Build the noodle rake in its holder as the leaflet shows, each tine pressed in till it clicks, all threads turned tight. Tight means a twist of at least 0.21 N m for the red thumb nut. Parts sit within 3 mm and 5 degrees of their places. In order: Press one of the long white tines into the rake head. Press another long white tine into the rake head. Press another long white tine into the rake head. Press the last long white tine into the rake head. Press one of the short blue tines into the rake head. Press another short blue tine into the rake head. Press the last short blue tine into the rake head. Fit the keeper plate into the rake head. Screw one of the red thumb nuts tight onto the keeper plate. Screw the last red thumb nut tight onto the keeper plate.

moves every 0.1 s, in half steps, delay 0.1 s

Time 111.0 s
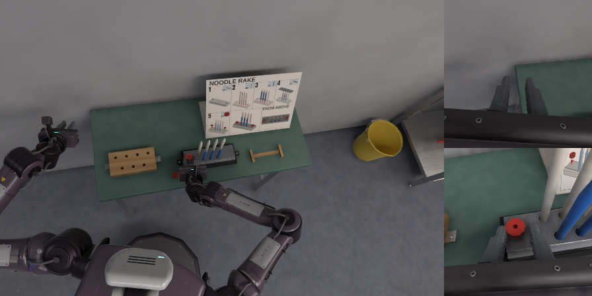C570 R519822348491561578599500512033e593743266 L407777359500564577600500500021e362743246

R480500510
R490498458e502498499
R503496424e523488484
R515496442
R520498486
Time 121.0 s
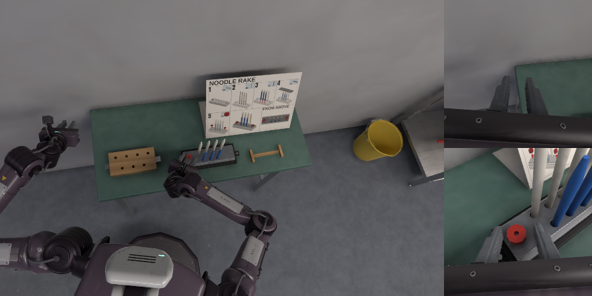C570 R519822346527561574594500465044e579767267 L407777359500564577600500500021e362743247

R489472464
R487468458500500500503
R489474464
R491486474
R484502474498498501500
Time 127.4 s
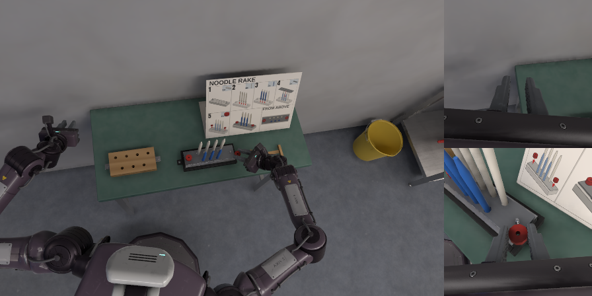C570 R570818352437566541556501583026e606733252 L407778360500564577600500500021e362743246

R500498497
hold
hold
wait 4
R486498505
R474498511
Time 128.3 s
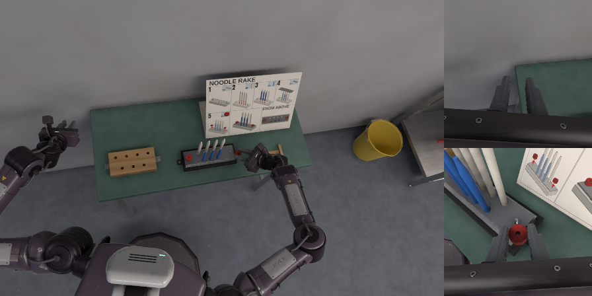C570 R570818352437565541555501583026e606733252 L407777359500564577600500500021e362743246

R468500513
R469500512
R481504508
R494508502
R499510498
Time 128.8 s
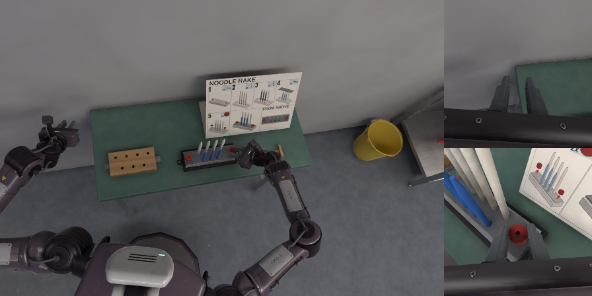C570 R563819355437566541555501583026e604734256 L407778360500564577600500500021e362743246

R500510497
R500506497
hold
hold
hold
hold
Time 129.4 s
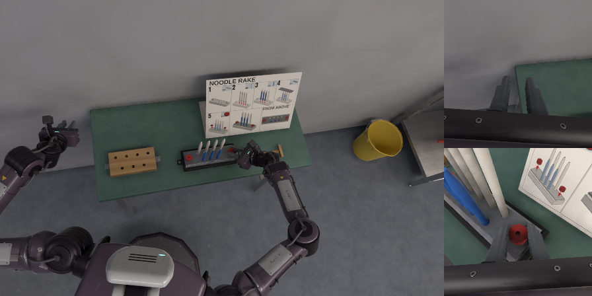C570 R563821356437566541556501583026e603735257 L407777360500564577600500500021e362743246

R500500497
R500502497500500500510
R500502497500500500506
hold
hold
hold
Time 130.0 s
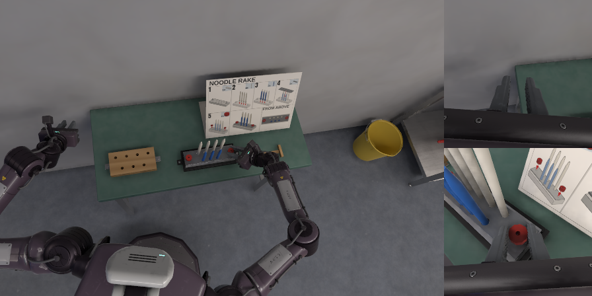C570 R563821356437566542556501583026e603736257 L407777359500564577600500500021e362743246

hold
R503498498
R513502491505498504500
R521504485507498507500
R525502490506500505500
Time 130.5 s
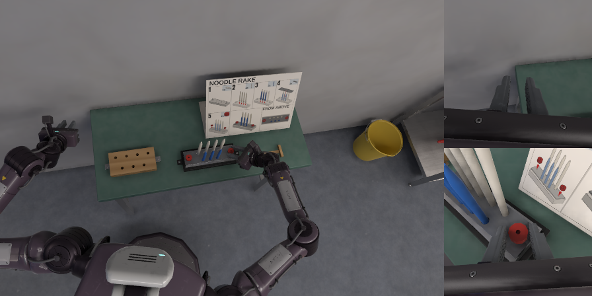C570 R564822355436564542555500584032e604736256 L407778360500564577600500500021e362743246

R516500501
R479500522
R445500537
R446498521500500500500
R476498490
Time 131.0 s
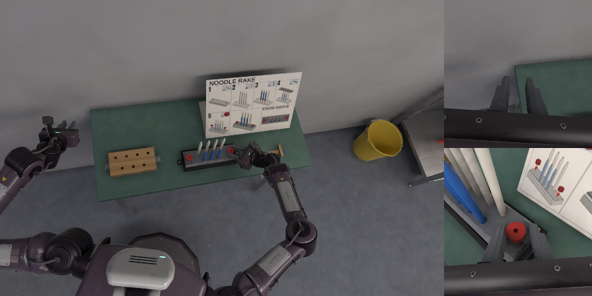C570 R562822358434562543554500584032e602739258 L407777359500564577600500500021e362743246

R524498461
R557498452
R551498471
R522498504
R477498533
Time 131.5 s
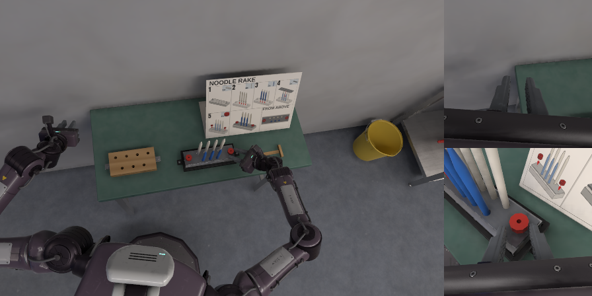C570 R568822353434562543555500584032e605738254 L408777359500564577600500500021e362743246

R443500541
R446498521
R476498490
R527498461
R558498451
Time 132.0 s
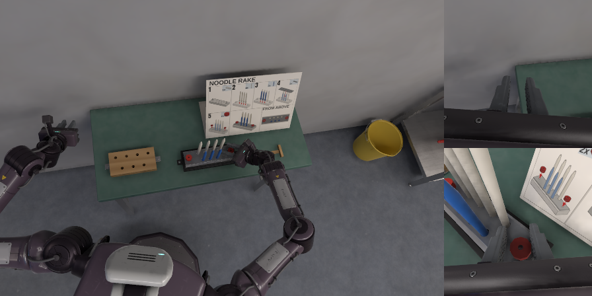C570 R558822358434562543555500584033e602739258 L407778360500564577600500500021e362743246

R552498470
R522498504
R476498535
R441500542
R449500522
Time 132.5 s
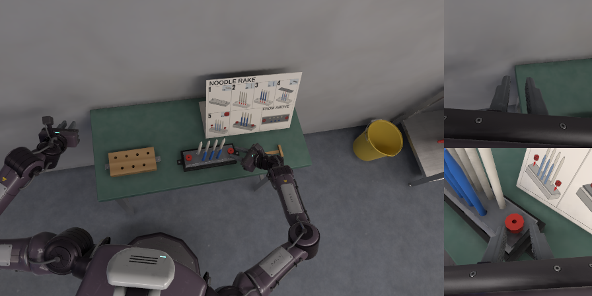C570 R563822357434562543554500584033e601739258 L407777359500564577600500500021e362743246

R479500488
R525498460
R558496451
R551498471
R521498505
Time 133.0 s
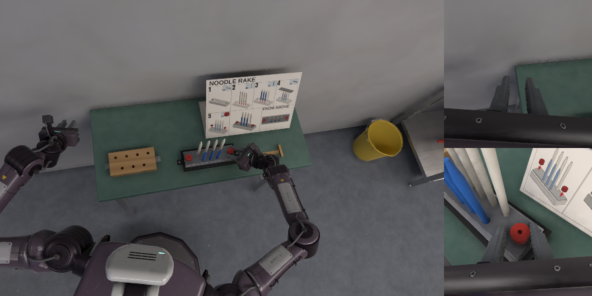C570 R566822353434562543555500584032e606738253 L407777360500564577600500500021e362743246

R476498535
R443502541
R450500519
R479498488
R527496461
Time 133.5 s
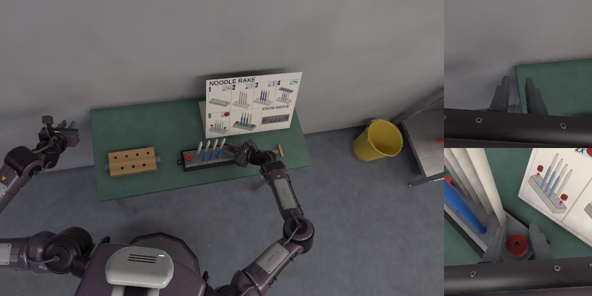C570 R558822358434562543554500584032e602739258 L407778360500564577600500500021e362743246

R558498451
R551500471
R522500504
R477498533
R443500541
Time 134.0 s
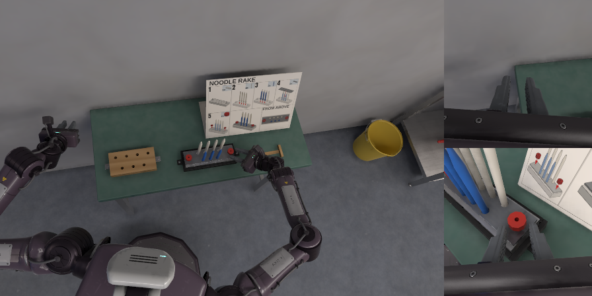C570 R568822354434562543555500584032e605738254 L407777359500564577600500500021e362743246

R450500519
R479498488
R527496461
R557496452
R551498471
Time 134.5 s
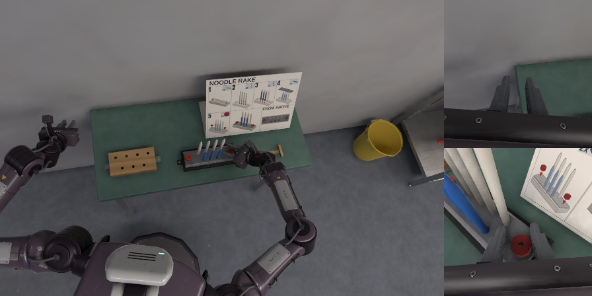C570 R561822356434562543555499584033e603739256 L407778360500564577600500500021e362743246

R522500504
R479500532
R443502541
R448500520
R477498489e503490498
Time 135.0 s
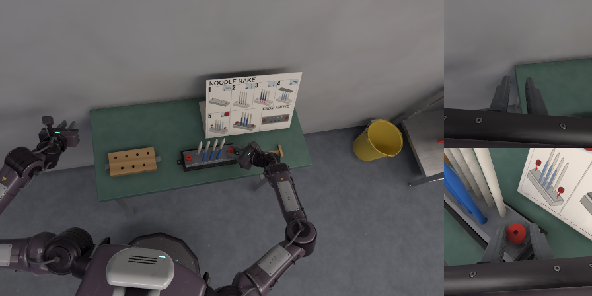C570 R562822358434562543554500584032e601740258 L407777359500564577600500500021e362743246

R525498463
R557496452
R552498470
R524498503
R477498533
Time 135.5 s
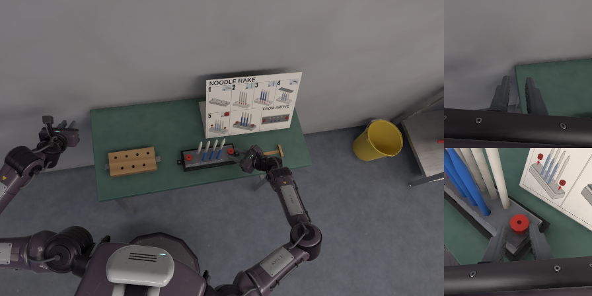C570 R567822353434562543555500584032e605737253 L407777359500564577600500500021e362743246

R443500541
R451500520
R477500489
R524498461
R558496451
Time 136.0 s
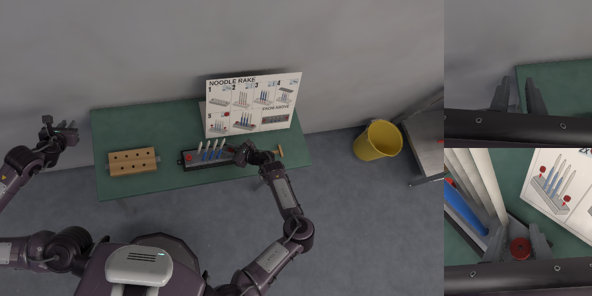C570 R559822357434562543555499584034e603738256 L407778360500564577600500500021e362743246

R552498470
R522498504
R477498533
R443500541
R450500519
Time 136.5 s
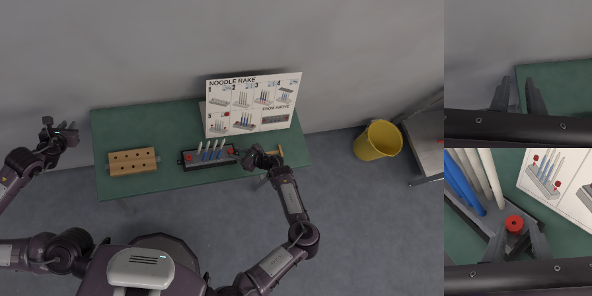C570 R563822357434562543554500584033e601739259 L407777359500564577600500500021e362743246

R479500488
R527498461
R558498451
R551498471
R524500503
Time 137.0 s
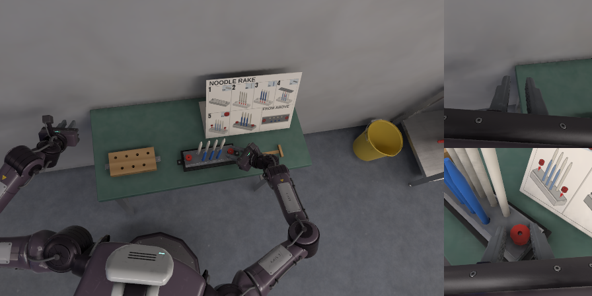C570 R564822354434562543555499584033e605738254 L407778360500564577600500500021e362743246

R477498533
R443500541
R448500520
R476500490
R522498462
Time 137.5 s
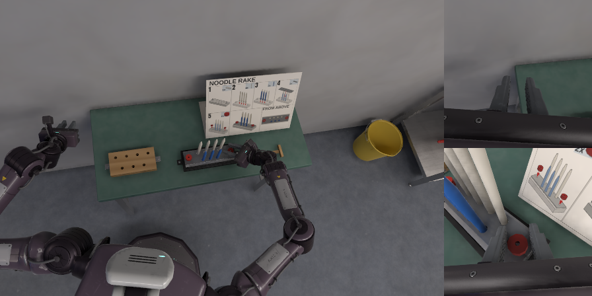C570 R559822359434562543554500584032e601739259 L407778360500564577600500500021e362743246

R554498452
R538504471
R500502503
R487500512
hold
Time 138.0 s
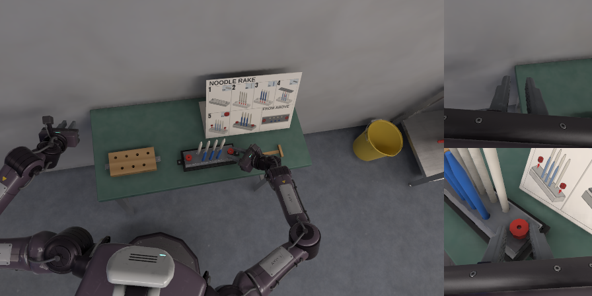C570 R564822354434561543555500584032e604738255 L408777359500564577600500500021e362743246

hold
hold
hold
hold
hold
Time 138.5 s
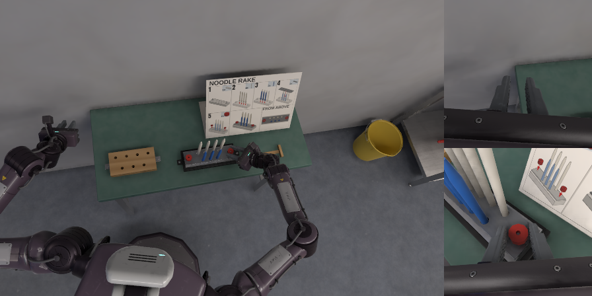C570 R563822355434562543555500584032e603738256 L407777359500564577600500500021e362743246

R502496499
hold
R502498496
hold
hold
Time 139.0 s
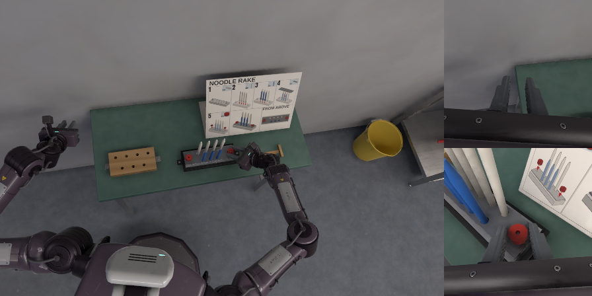C570 R563822355434562543555500584032e604738256 L407777360500564577600500500021e362743246

R499500498500486500500
R498500497500472500500
R498500497500468500500
R499498496500470500500
R499498496500480500500
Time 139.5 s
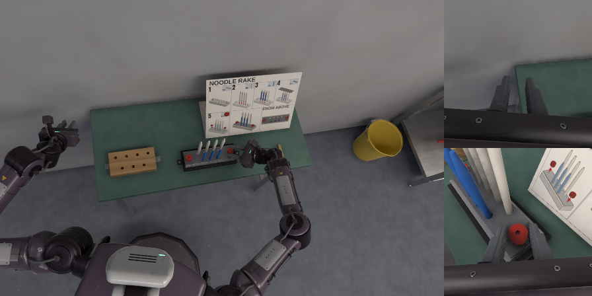C570 R563822355427562529537500593032e599739262 L407778360500564577600500500021e362743246

hold
R502498496
R502498496500500500486
hold
hold
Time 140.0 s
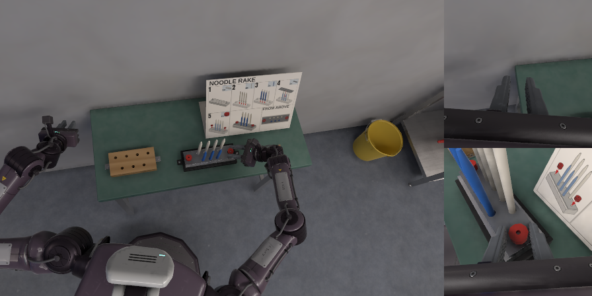C570 R563822355425562525531500595032e595740265 L407777359500564577600500500021e362743246

hold
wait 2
R500498497500502500500
R500498497500514500500
R500498497500526500500
R502498499500530500500
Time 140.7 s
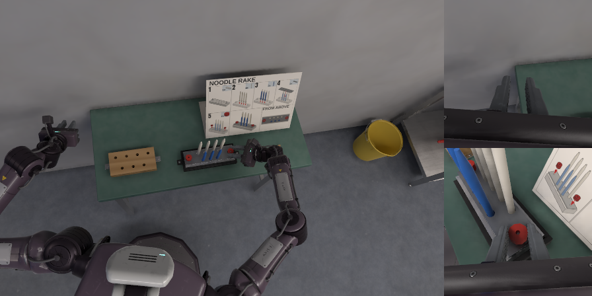C570 R563822355427562530538500593026e599739262 L407778360500564577600500500021e362743246

R502498499500530500500
R502498499500530500500
R503498498500530500500
R503498498501530502500
R503496498501532502500
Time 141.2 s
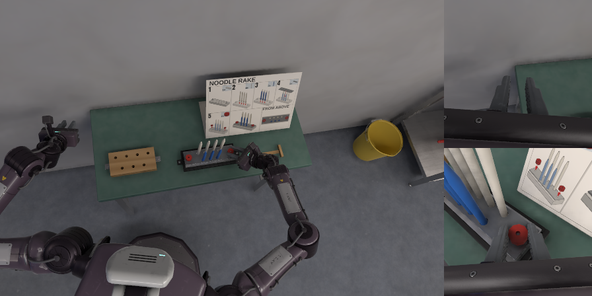C570 R563822356438562548561499579027e606739253 L407777360500564577600500500021e362743246

R503496498498532501500
R503496498498528501500
R503496498501518502500
hold
R502496496500502500500
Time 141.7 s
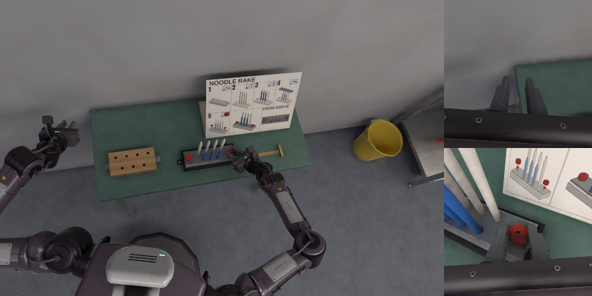C570 R563822356450561561577500564027e608740248 L407777360500564577600500500021e362743246

hold
hold
R502496496500500500517
hold
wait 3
R500500497
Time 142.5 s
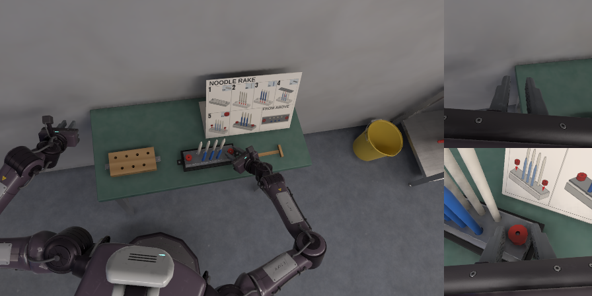C570 R564822356450562561577500564044e609739248 L407777359500564577600500500021e362743246

R500500497
R509490489
R518478477500500500526
R524470468
R526466464
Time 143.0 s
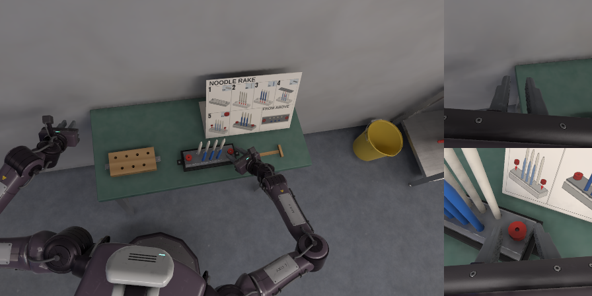C570 R566819353450562561577500564044e611737243 L407778360500564577600500500021e362743246

R524468471
R517472478
R518464477e511476477
R522452472
R526440467
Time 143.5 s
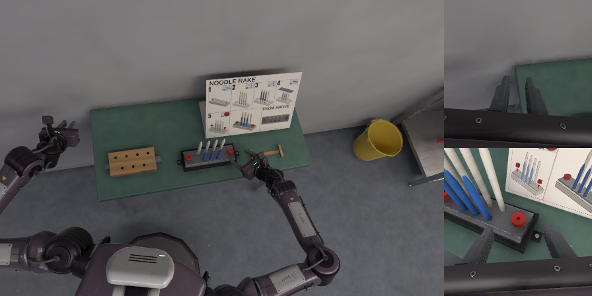C570 R571811346450562561577500564070e614732236 L407778360500564577600500500021e362743246

R526438464
R522450472
R514468482
R507484490
hold
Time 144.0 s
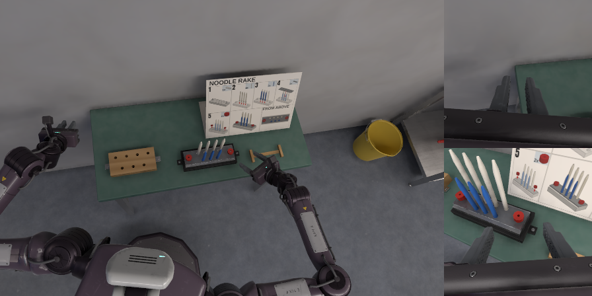C570 R577797339450562561577500564070e617727224 L407777359500564577600500500021e362743246

hold
hold
hold
hold
hold
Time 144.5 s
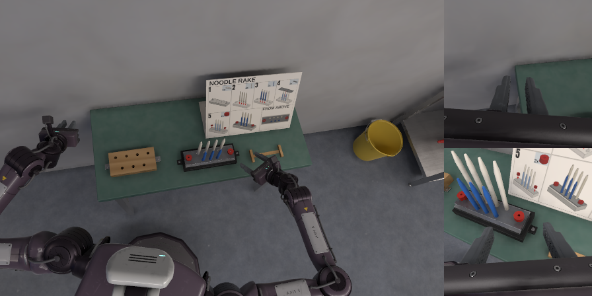C570 R578797338450562561577500564070e617727223 L407777359500564577600500500021e362743246

R499500498
hold
hold
hold
hold
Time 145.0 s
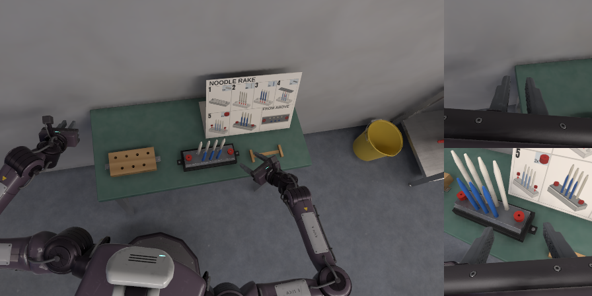C570 R578797338450562561577500564070e617727224 L407777359500564577600500500021e362743246

done
